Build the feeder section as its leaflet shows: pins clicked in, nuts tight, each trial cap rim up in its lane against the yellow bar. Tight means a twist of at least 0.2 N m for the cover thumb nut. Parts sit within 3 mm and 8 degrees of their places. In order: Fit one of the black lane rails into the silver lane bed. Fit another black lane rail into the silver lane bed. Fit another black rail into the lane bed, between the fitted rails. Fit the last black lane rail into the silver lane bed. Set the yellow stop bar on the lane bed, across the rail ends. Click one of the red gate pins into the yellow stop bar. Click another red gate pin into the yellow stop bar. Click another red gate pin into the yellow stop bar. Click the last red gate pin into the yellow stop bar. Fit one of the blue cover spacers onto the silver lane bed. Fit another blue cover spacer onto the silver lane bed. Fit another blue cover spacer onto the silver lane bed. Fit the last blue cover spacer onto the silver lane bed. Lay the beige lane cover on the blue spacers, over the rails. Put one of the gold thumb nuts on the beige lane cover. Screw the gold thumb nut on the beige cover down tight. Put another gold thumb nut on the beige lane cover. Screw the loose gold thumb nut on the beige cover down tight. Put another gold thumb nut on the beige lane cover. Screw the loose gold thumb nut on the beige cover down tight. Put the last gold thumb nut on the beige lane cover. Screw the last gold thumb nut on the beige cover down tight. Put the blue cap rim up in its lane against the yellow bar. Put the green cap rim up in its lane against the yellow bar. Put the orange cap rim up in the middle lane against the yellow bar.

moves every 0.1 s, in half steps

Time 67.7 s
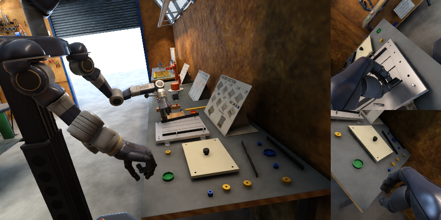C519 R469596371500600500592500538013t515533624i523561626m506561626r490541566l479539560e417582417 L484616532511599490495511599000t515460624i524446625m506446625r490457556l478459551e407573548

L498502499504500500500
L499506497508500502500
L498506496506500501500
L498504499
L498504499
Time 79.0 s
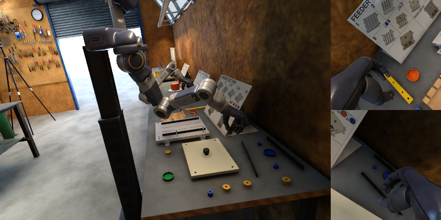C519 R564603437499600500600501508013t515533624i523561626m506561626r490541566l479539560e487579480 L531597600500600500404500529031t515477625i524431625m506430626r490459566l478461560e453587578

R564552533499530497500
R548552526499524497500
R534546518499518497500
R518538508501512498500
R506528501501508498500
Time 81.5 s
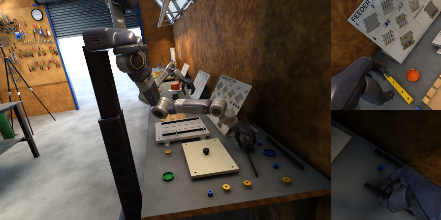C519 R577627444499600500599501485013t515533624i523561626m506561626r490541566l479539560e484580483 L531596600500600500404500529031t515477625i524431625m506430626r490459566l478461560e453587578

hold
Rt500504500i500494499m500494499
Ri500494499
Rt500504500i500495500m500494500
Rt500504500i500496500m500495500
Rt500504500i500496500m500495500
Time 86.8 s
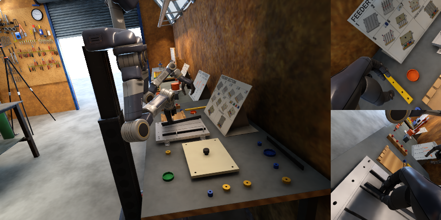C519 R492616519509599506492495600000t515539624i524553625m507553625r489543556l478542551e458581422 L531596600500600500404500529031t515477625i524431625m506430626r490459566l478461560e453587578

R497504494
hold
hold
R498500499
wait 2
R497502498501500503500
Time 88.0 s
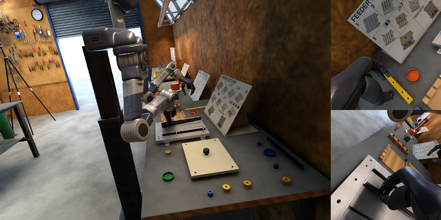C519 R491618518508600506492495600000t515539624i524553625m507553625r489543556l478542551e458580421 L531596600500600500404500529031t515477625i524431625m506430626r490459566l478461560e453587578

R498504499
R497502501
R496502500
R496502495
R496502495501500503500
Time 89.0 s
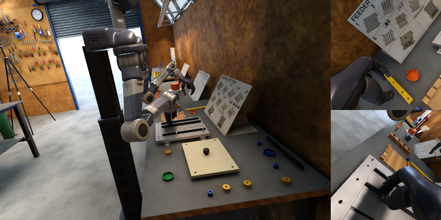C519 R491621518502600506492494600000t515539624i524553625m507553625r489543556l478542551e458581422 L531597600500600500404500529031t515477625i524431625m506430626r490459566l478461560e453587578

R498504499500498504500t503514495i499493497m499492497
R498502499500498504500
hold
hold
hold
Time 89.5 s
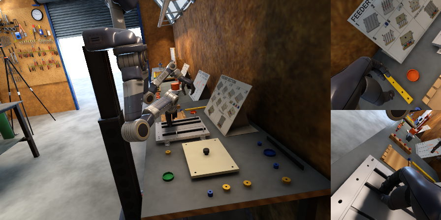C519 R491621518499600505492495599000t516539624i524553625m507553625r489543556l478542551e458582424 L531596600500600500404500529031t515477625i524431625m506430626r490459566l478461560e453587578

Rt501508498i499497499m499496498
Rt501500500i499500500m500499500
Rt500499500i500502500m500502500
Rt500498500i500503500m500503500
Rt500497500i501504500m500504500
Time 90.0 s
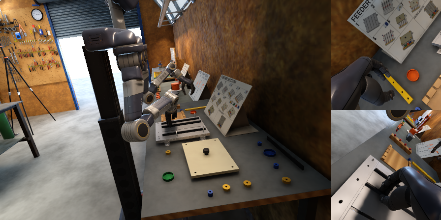C519 R491621518499600505491495599004t515537624i524556625m507555626r489543556l478542551e458582424 L531596600500600500404500529031t515477625i524431625m506430626r490459566l478461560e453587578

Rt500493500i500506500m500508500r500499502l500499501
Rt500492500i500506500r501497503l501497503
Rt500491500r500498506l501498505
Rr500499504
Rt500495500l500500502
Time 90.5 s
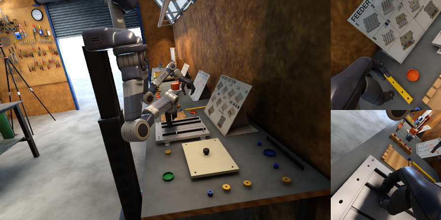C519 R491621518499600505491495599019t515529624i524562625m507563626r490540562l479539556e458582424 L531596600500600500404500529031t515477625i524431625m506430626r490459566l478461560e453587578

R499486497500502500500t500496501m499500500r500500502l500501503
R502462497500504500500t499497501i499500500e502502504
R521448484500510500500t500504500i499498500m500498499r500500504l501500503e500502504
R549452464500520500500t500506500
R573464448498530499500t500506500i500499500m500499500
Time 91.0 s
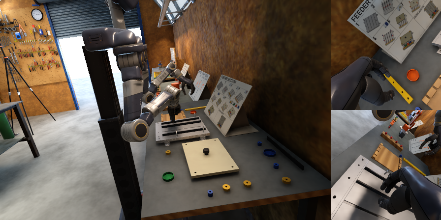C519 R498611512499600505503495600016t515530624i523561625m507561625r490540566l479539559e457582425 L531596600500600500404500529031t515477625i524431625m506430626r490459566l478461560e453587578

R583476442498534499500t500504499i500499499m500498499
R586484441498534499500t500502500i501500500m500500501
R584488440497532501500t500505499i500498500m500498499r500500499
R586490441498532499500t501510497i499496499m499496498r500500497l500500498e497516545
R587494442498534499500t500499500i500501500m500501500r500500501l500499500e505520559
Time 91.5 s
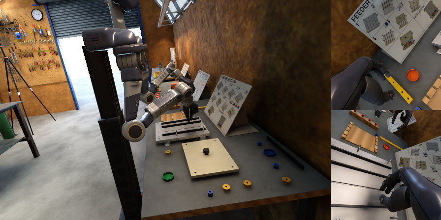C519 R522607496501600504534496594004t516539622i523558624m506558624r490540564l479539558e453585432 L531596600500600500404500529031t515477625i524431625m506430626r490459566l478461560e453587578

R577496448498530499500r500500501l500500501e507520574
R558496460498522499500t499494502e509516584
R544500468498518499500e505512617
R538500471497518501500e513504643
R551498465497522501500e537492642
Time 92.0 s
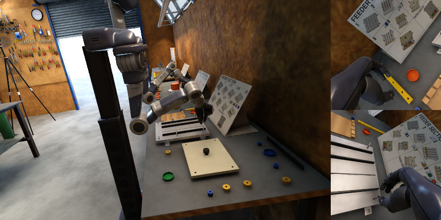C519 R537607485500600503553497585014t515533624i524561625m507561625r490540566l479539560e456589460 L531596600500600500404500529031t515477625i524431625m506430626r490459566l478461560e453587578

R568500456497526501500e561482617
R586498444498532499500
R591498440498534499500
R588502441498534499500
R587504442498534499500
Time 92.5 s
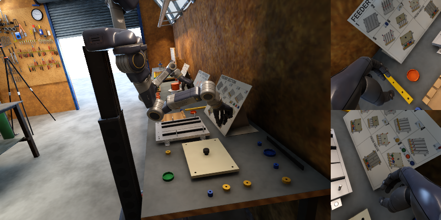C519 R560607470500600503576498565014t515533624i524561625m507561625r490540566l479539560e477582482 L531597600500600500404500529031t515477625i524431625m506430626r490459566l478461560e453587578

R589504443497534498500
R589504443497534498500e576464512
R590506446498534499500
R591510449498536499500
R591512449498536499500
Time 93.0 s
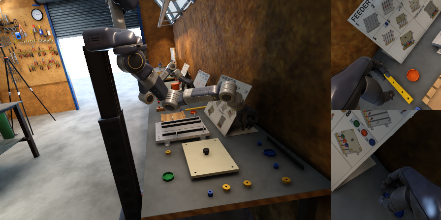C519 R585610455500600501593500538014t515533624i524561625m507561625r490540566l479539560e498572484 L531596600500600500404500529031t515477625i524431625m506430626r490459566l478461560e453587578

R589514451498536499500
R586516456498534499500
R580518463498530499500e553460478
R571522474498526499500
R556524487498524499500
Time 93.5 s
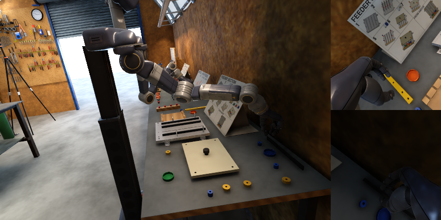C519 R607614444498600501599502511014t515533624i524561625m507561625r490540566l479539560e514561477 L531596600500600500404500529031t515477625i524431625m506430626r490459566l478461560e453587577

R538524499499518497500
R521522512499512497500
R507516516
R499508509
hold
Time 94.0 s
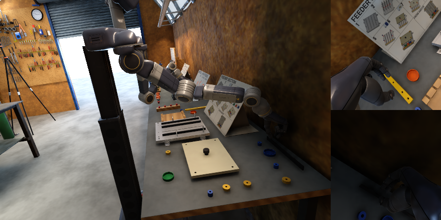C519 R612619445499600500600501503014t515533624i524561625m507561625r490540566l479539560e516560475 L531596600500600500404500529031t515477625i524431625m506430626r490459566l478461560e453587577

R497500501
hold
R499506502
R501518505499500497500
R501526505
R501528503
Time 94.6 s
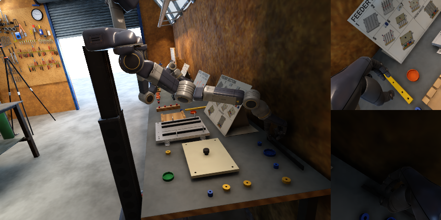C519 R612622447500600500600500503014t515533624i524561625m507561625r490540566l479539560e516561474 L531596600500600500404500529031t515477625i524431625m506430626r490459566l478461560e453587577

R500526500
R498520499
R497512498
hold
hold
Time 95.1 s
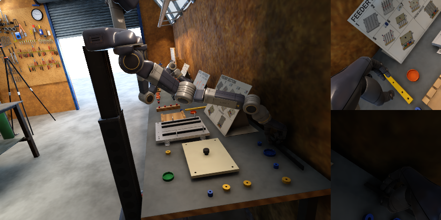C519 R612627447500600500600500503014t515533624i524561625m507561625r490540566l479539560e516561472 L531596600500600500404500529031t515477625i524431625m506430626r490459566l478461560e453587577

Rt500505500i500497500m500496500
Ri500496500m500495500
Rt500505500m500495500
Rt500505500i500496500m500495500
Rt500505500i500496500m500495500
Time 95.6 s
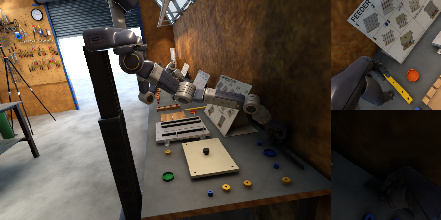C519 R612627447500600500600500503002t515538625i524556625m507555626r490540566l479539560e516561472 L531596600500600500404500529031t515477625i524431625m506430626r490459566l478461560e453587577

Rt500500499i500496500m500499500
Rt500500499
Rt501509497i499498499m499496498l500500499
Rt501516495i498497498m499493497r500500497l500500497
Rt502519494i498494498m499491496l501500497
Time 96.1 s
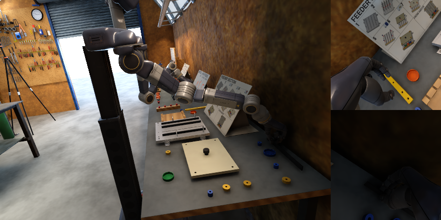C519 R612627447500600500600500503000t515540624i523555625m506554626r490540564l478539558e516561472 L531596600500600500404500529031t515477625i524431625m506430626r490459566l478461560e453587577

Ri498493497r500500497
Rr500500497l501501498
Rt501516494l501500498
Ri499492497r500500497l500500498
Rr500500497l500500498
R497494501
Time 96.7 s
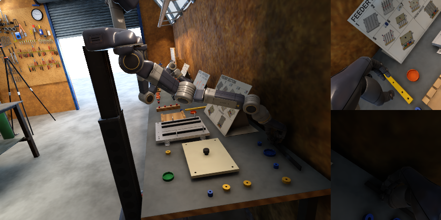C519 R612627447500600500600500503000t515541624i524555625m506554626r490540560l479540554e516561472 L531596600500600500404500529031t515477625i524431625m506430626r490459566l478461560e453587577

R495476501500498500500t501515494r500501498l500501498
R484458504500492500500
R455450513500482500500e474514536
R425450525498474499500r500501499l500501499e452528546
R406456530498468499500e439538541
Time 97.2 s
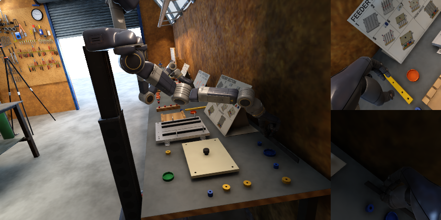C519 R604617450501600499599499515000t515541624i524555625m506554626r490541557l478541552e509565480 L531596600500600500404500529031t515477625i524431625m506430626r490459566l478461560e453587578

R397466532498466499500e434542526
R395474536500464500500r499501499e430542517
R395478536500464500500e429540507
R395480536500464500500e427540499
R394482538500464500500e424538490
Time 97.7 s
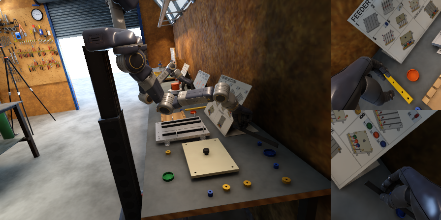C519 R576609460504600498589497546000t515541624i524555625m506554626r490542556l478542551e489577484 L531596600500600500404500529031t515477625i524431625m506430626r490459566l478461560e453587578

R395484540500464500500e422536479
R395488540500462500500e417534467
R394490542500462500500e413534451
R397492541500464500500e410532428
R409494537500468500500
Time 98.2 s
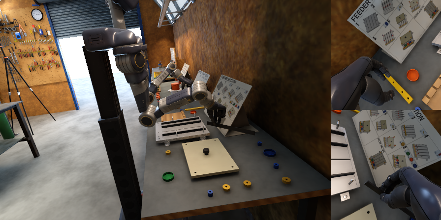C519 R548606472507600498568497574000t515541624i524555625m506554626r490542556l478542551e464587472 L531597600500600500404500529031t515477625i524431625m506430626r490459566l478461560e453587578

R423494531500472500500
R429496530502474501500m500490495r500501499l500500499e448498348
R419498536502470501500e453480347
R405500544503464499500
R399502549503462499500
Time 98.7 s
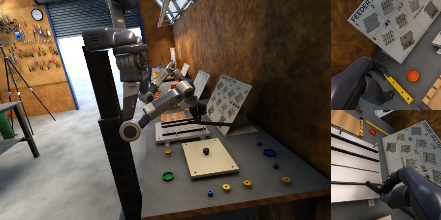C519 R527604483509600500543497590000t515540624i524555625m508554626r490543556l478542551e448585435 L531596600500600500404500529031t515477625i524431625m506430626r490459566l478461560e453587578

R400504552503462499500
R404508553501462498500
R409514551501462498500
R416520548503464499500
R425526544503468499500e513482466
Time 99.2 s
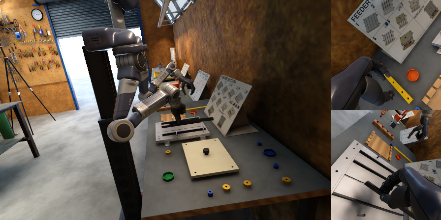C519 R502607497510599504509496600000t515540624i524555625m508554626r490543556l478542551e444577418 L531596600500600500404500529031t515477625i524431625m506430626r490459566l478461560e453587578

R442532535501472498500
R457538526501478498500
R475534515502486501500
R488528505500492500500
R495516501500496500500
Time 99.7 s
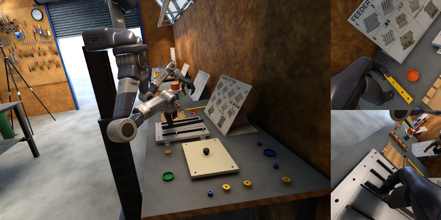C519 R492616504510599506491495599000t515540624i524555625m508554626r490543556l478542551e447575415 L531596600500600500404500529031t515477625i524431625m506430626r490459566l478461560e453587578

hold
hold
hold
R499496497505500499500
R498496496508500498500
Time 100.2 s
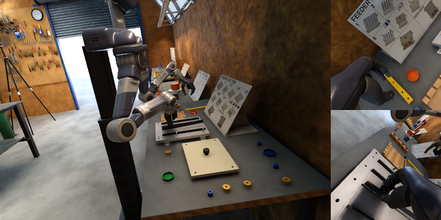C519 R493617504510599508490493599000t515540624i524555625m508554626r490543556l478542551e447575414 L531596600500600500404500529031t515477625i524431625m506430626r490459566l478461560e453587578

R498496496508500498500
R498498496506500497500
R498502496504500498500
R498506499t500515495i499493498m498490494
R498506499
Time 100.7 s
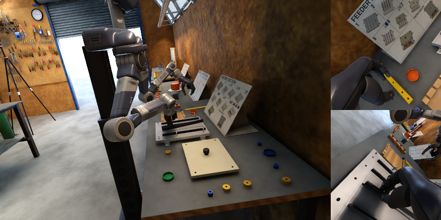C519 R492617503511599512490489599000t515540625i524554625m507554625r490543556l478542551e445573412 L531596600500600500404500529031t515477625i524431625m506430626r490459566l478461560e453587578

R497506501
R497506501
R498504499
R497504501
R496504500
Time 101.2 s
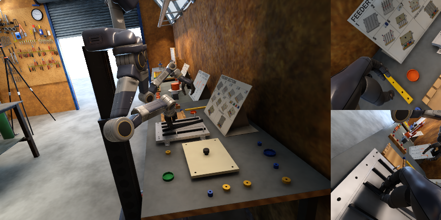C519 R492619504511599512490489599000t515540625i524554625m507554625r490543556l478542551e445573412 L531596600500600500404500529031t515477625i524431625m506430626r490459566l478461560e453587578

R497502498
R496502495
R497502498501500503500
R496504500500500504500
R497504501499500506500
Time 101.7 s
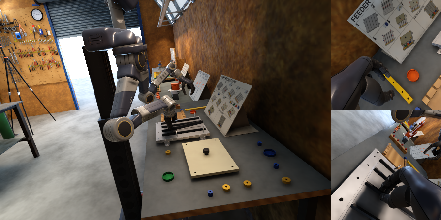C519 R492620503509599512491489599000t515540625i524554625m507553625r490543556l478542551e445573412 L531596600500600500404500529031t515477625i524431625m506430626r490459566l478461560e453587578

R500504500499500506500
R500504500500500507500
R500504500500500507500
R500502500500500504500
hold
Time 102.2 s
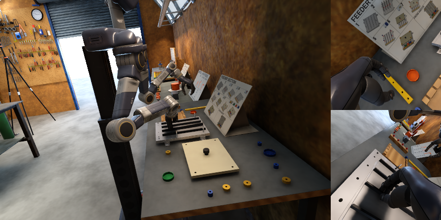C519 R492621504503599512491489599000t515540625i524554625m507554625r490543556l478542551e446574414 L531596600500600500404500529031t515477625i524431625m506430626r490459566l478461560e453587578

R498502499499500502500
hold
Rt501516494i498494497m498491495
hold
Rt501512496i499495498m499493497
